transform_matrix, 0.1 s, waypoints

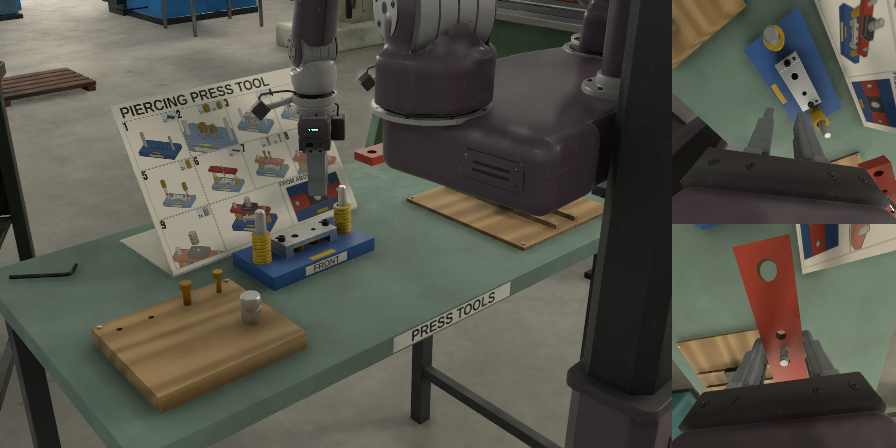R 498 -254 108, 0 0 -100, 100 -6 0, 50. L 427 35 124, -1 -1 -100, 70 -71 0, 30. Base. Camera -466 813 594, 67 -61 -42, -68 -73 -2
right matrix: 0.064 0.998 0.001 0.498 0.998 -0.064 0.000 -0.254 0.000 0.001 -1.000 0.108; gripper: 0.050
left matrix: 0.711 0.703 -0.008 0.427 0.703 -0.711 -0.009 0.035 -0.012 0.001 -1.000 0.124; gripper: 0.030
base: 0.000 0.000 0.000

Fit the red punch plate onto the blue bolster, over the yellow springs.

right matrix: 0.073 0.997 0.003 0.511 0.997 -0.073 0.004 -0.199 0.004 0.003 -1.000 0.120; gripper: 0.040
left matrix: 0.710 0.704 -0.004 0.413 0.704 -0.710 0.000 0.088 -0.003 -0.002 -1.000 0.114
